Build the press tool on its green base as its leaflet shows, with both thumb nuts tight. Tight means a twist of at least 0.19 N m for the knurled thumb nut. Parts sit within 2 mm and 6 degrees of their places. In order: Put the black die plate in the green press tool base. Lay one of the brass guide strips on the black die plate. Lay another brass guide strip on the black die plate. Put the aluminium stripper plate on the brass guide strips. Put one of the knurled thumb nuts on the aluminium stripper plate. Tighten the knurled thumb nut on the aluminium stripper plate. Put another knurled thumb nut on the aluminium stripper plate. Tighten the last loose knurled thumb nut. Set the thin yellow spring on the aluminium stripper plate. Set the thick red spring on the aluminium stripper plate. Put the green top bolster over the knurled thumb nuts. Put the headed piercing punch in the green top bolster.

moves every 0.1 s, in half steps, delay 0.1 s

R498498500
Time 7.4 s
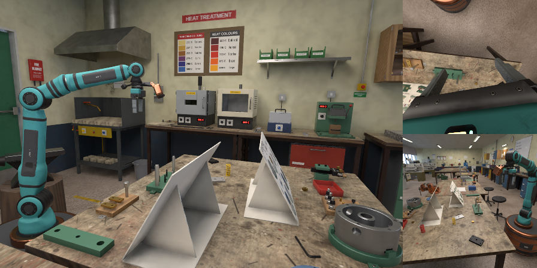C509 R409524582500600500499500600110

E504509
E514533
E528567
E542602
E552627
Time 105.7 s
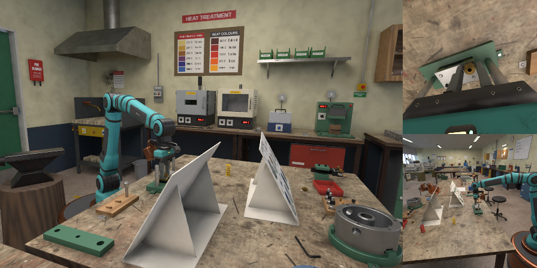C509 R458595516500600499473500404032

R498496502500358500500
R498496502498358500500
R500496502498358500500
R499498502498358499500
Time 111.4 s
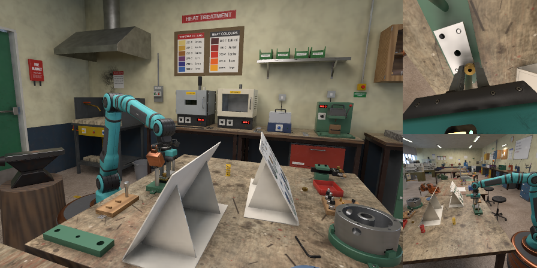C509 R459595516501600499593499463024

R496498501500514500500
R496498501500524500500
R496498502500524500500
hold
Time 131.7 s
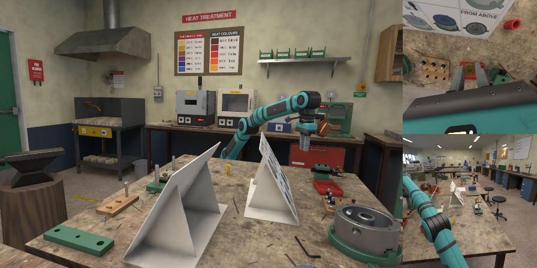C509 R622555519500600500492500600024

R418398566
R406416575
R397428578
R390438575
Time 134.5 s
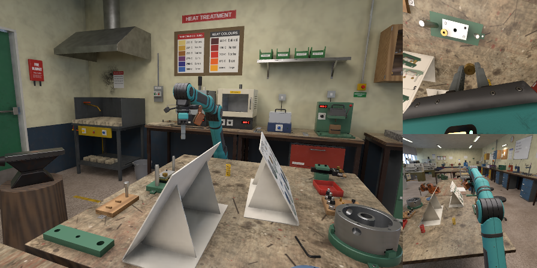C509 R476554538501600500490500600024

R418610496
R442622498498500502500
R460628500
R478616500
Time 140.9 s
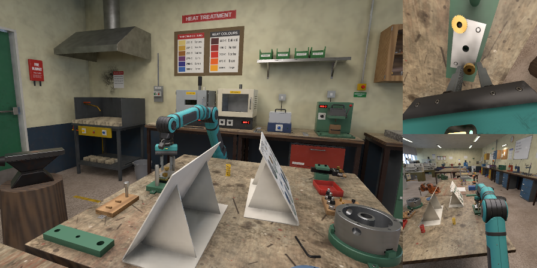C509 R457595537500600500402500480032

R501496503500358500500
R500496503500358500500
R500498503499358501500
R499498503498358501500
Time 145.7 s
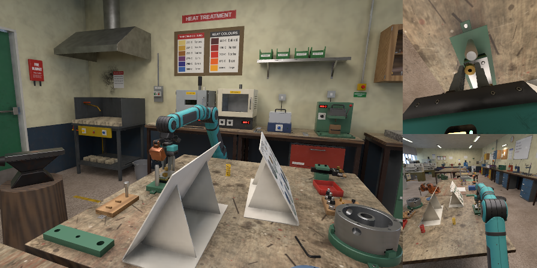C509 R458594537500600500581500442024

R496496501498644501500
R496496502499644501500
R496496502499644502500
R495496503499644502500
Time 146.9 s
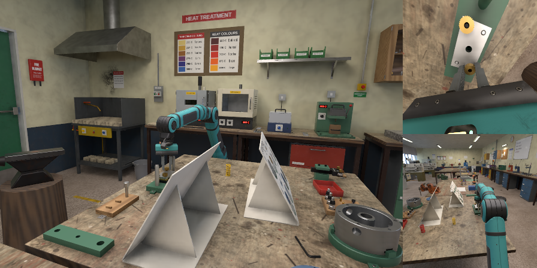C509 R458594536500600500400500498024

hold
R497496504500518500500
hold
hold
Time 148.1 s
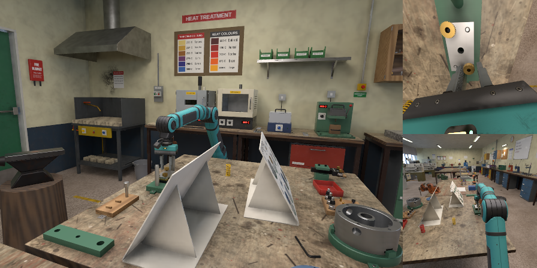C509 R457594536500600500400500508032

R500496502500360500500
R500498502500358500500
R499498502500358500500
R500498503500358500500
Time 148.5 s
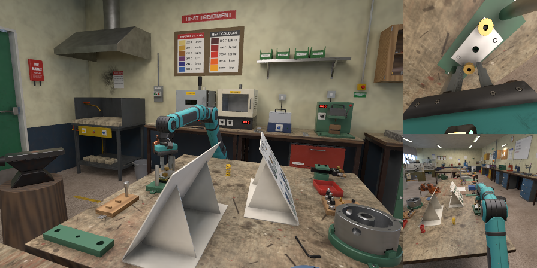C509 R457594536500600500432500426032

R500496503499358501500
R501496502498358501500
R501496502498358501500
R500498502500358500500
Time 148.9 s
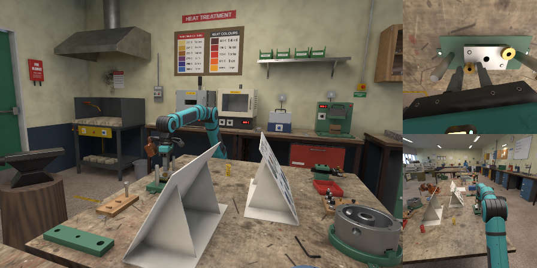C509 R457594536500600500509500400032

R500498504500358500500
R499496504500358500500
R501496503500358500500
R500496503500358500500
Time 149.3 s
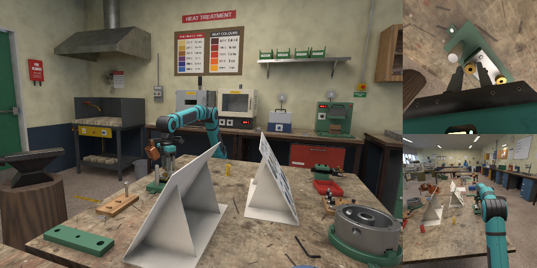C509 R457594536500600500580500440032

R501498502500358500500
R499498503500358500500
R498496502500358498500
R500496502500358498500
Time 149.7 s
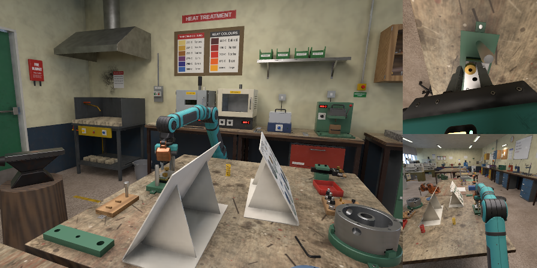C509 R457594536499600500598500519032

R500496502500358500500
R501498503500358500500
R500498503500358500500
R500498503500358500500
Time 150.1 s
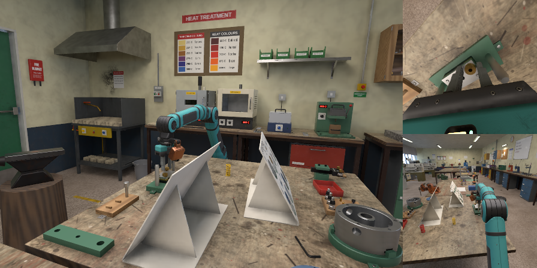C509 R457594536499600500551500586032

R498498501500358500500
R499496503500358500500
R500496502500358500500
R500496502500358500500
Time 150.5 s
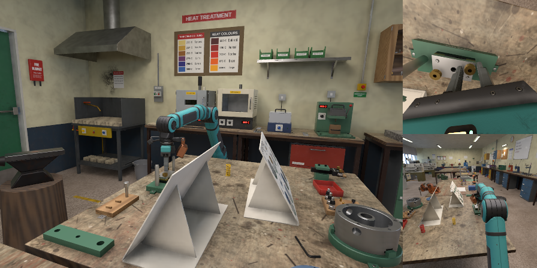C509 R457594536500600500471500596032

R499496502500366500500
R499498502502406501500
R500498503502450501500
hold
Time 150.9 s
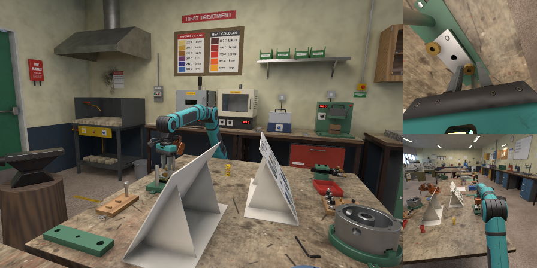C509 R457594536500600500421500561032

R500496503500498500468
R500496503
hold
hold
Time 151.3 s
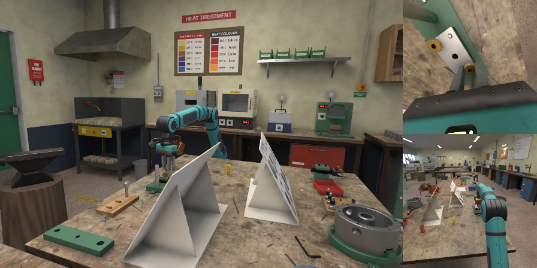C509 R457594536500600500420500560024

R498496504500508500500
R498496504500546500500
R498496504500592500500
R498496504500628500500
R497496503500640500500
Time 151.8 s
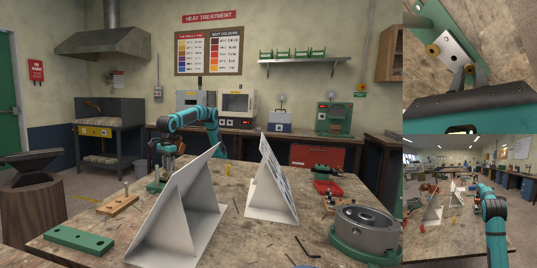C509 R457594536500600500434500575024

R498496503500642500500
R499496504500644500500
R498498502498644500500
R498498502498644500500
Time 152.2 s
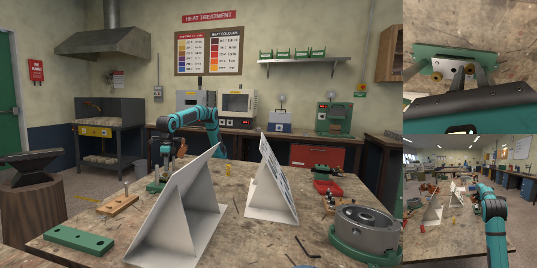C509 R457594536500600500520500598024

R499498503498644501500
R498498501500644500500
R497496503500644500500
R497496500499644502500
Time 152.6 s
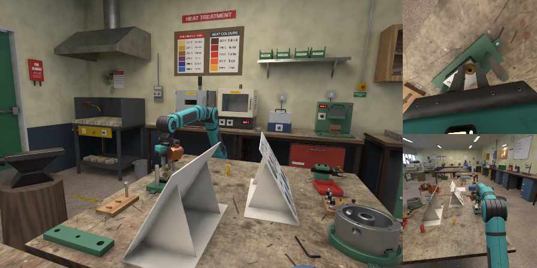C509 R457594536500600500586499551024

R497496501499644502500
R498496502500644502500
R498496502498644502500
R496496501498644502500
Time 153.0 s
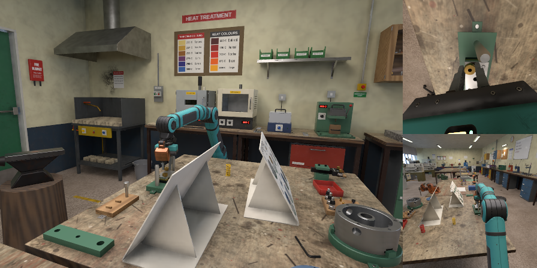C509 R458594537500600501598500480024

R496498502499644503500
R497498502500644500500
R496498502500644500500
R496498502500644500500
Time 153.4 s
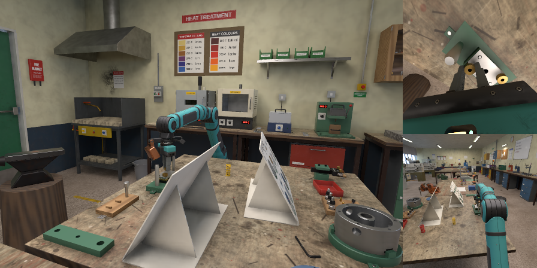C509 R458594536500600500542500409024

R495498503499644502500
R496498502502644502500
R496498502500644502500
R497496503501644502500
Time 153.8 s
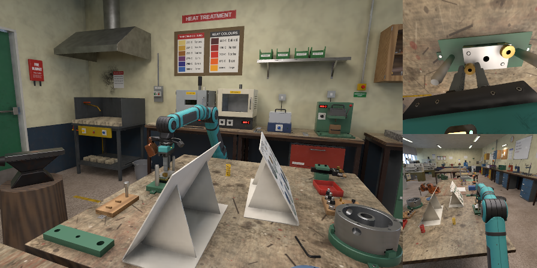C509 R458594536500600500470500405024

R497496502500644500500
R497496503500644500500
R498496503500644500500
R497496503500636500500
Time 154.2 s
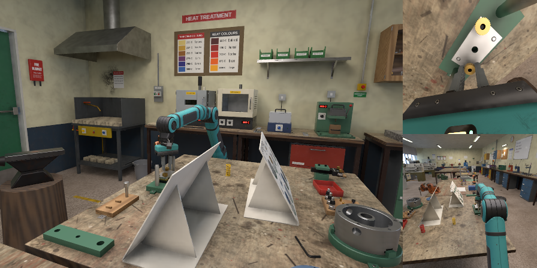C509 R458595536500600500409500458024

R497496503500598500500
hold
R496496503500518500500
hold
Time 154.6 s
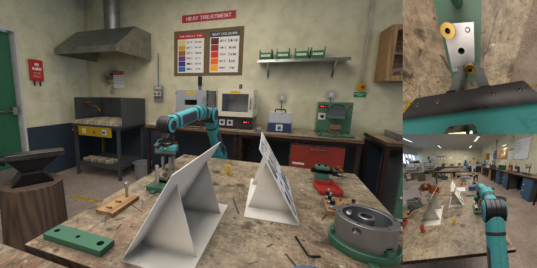C509 R458595536500600500402500520024

hold
R496496503500500500510
R496496503500500500508
hold
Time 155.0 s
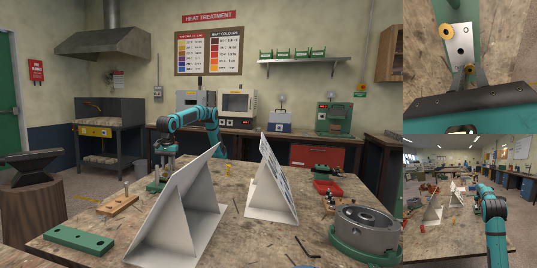C509 R457594536500600500402500521033

hold
R501498504500492500500
R501498504500454500500
R500498502500410500500
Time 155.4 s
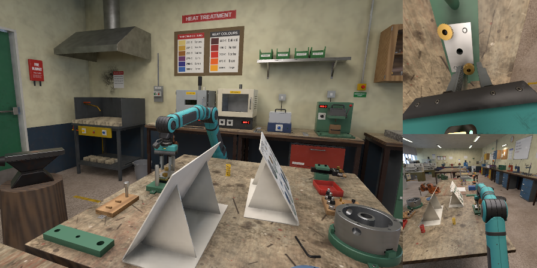C509 R457595536500600500402500518032

R500496502500374500500
R500496502500360500500
R500496502500358500500
R501496503498358499500
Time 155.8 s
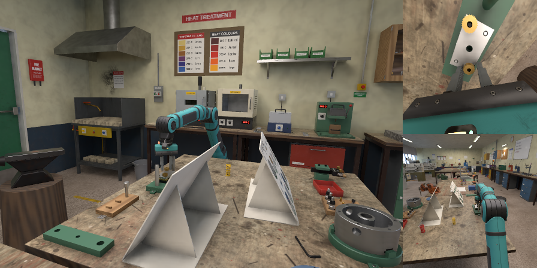C509 R457594536500600501413500451032

R500498503500358500500
R500498503499358501500
R499498503498358501500
R501496502498358501500
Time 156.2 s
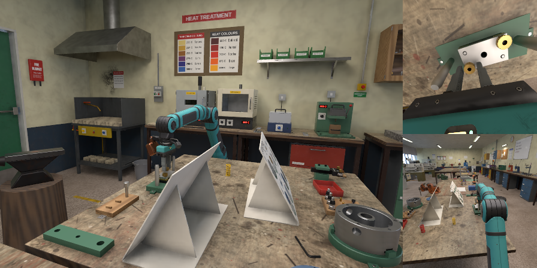C509 R457595536500600500478500402032

R500496502500358500500
R500496502500358500500
R499498502500358500500
R499498502500358500500
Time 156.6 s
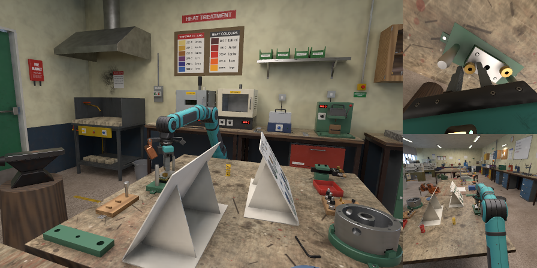C509 R457594536500600500549500413032

R500498503500358500500
R500496503500358500500
R499496503500358500500
R500496502500358498500
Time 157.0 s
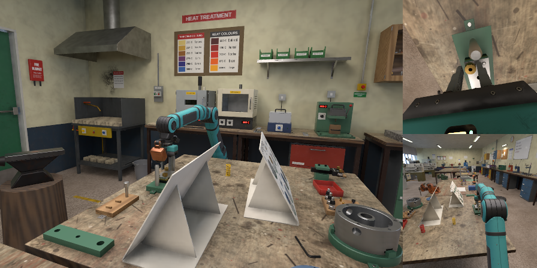C509 R457595536499600500598501478032

R500498502500358498500
R500498502500358498500
R498498504500358500500
R500496503500358500500
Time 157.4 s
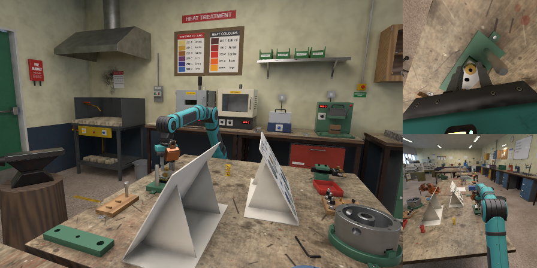C509 R457595536500600500575500566032

R500496503500358500500
R501496502500358500500
R501498502500358500500
R500498502500358500500
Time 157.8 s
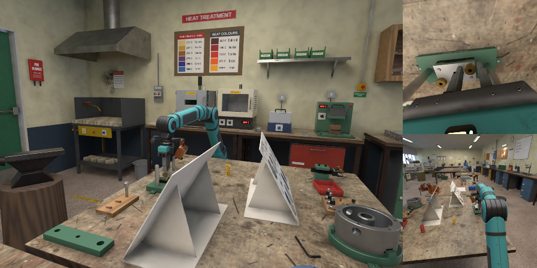C509 R457594536500600500512500599032

R500498502500358500500
R499496502500366500500
R501496503500406500500
R500496503500450500500
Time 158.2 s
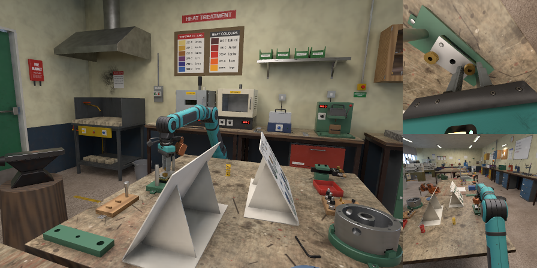C509 R457595536500600500435500576032

hold
R500498503500498500468
hold
hold
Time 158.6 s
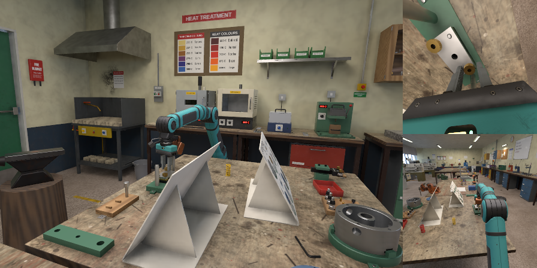C509 R457595536500600500420500560024

hold
R498498504500508500500
R498498504500546500500
R498498504500592500500
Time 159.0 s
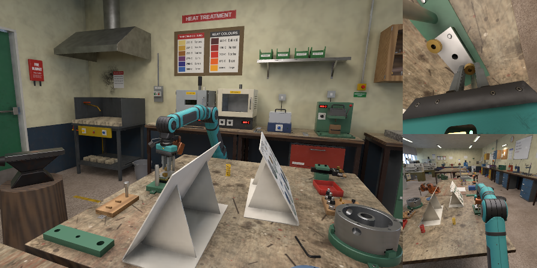C509 R457595536500600500424500565023

R498498504500626500500
R499498504500640500500
R498498503500642500500
R499498504500644500500
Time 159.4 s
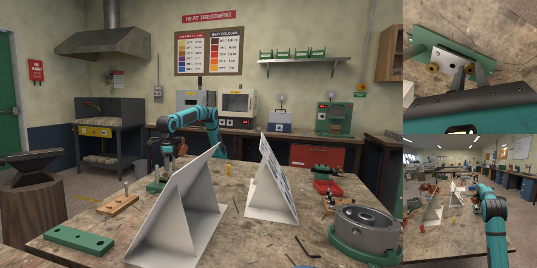C509 R457595536500600500489500599023

R498498502500644500500
R498498502500644500500
R499498503500644500500
R498498501500644500500
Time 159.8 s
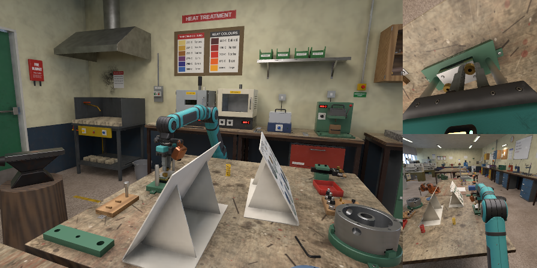C509 R457595536500600500566500575023

R499498501500644500500
R499498502500644500500
R497498501499644502500
R498498502500644502500
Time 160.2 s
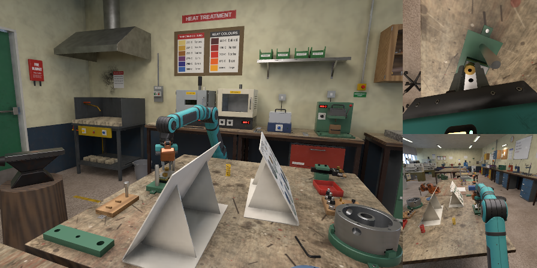C509 R458595537500600500600500501023

R496498502498644502500
R496498501498644502500
R496498502498644501500
R496498501500644500500
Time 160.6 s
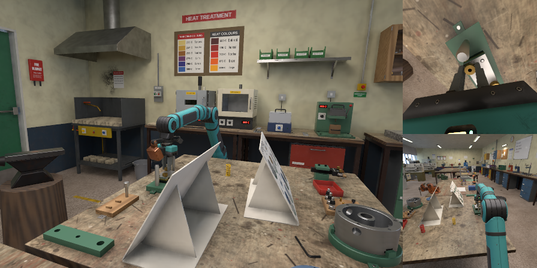C509 R458595536500600500568500426023

R496498502500644500500
R496498502499644502500
R495498503501644503500
R496498502502644502500
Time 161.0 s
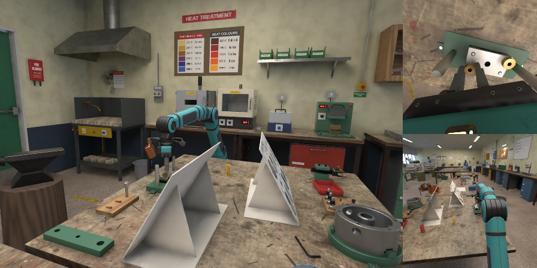C509 R458595536500600500491500400023

R496498502500644502500
R497498503501644502500
R495498503500644500500
R495498504500644500500
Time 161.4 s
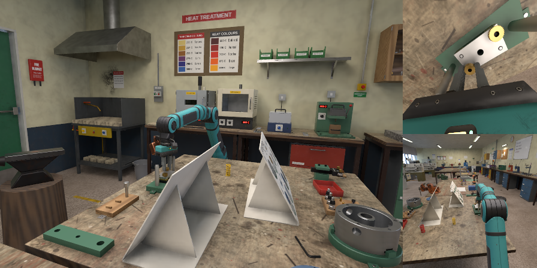C509 R458595536500600500420500440023

R495498504500644500500
R496498505500636500500
R497498503500598500500
hold
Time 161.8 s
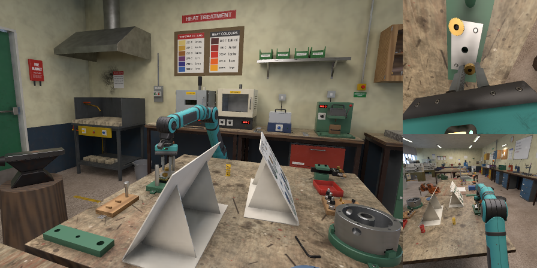C509 R458595536500600500401500513023

hold
R497496505500504500500
hold
hold
R497496505500502500510
